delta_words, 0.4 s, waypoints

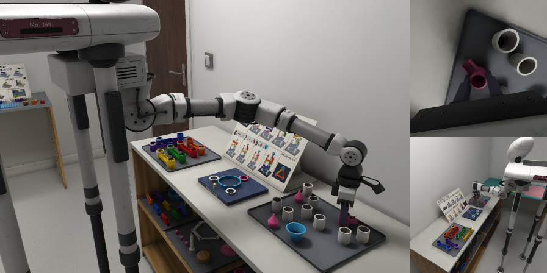R 433 626 907, 0 100 0, -46 0 -89, 33. Base. Camera 662, -1 35 94, 100 2 0

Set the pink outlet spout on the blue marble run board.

R left 11 up 51 away 12 cw 4 close 5 B500500500
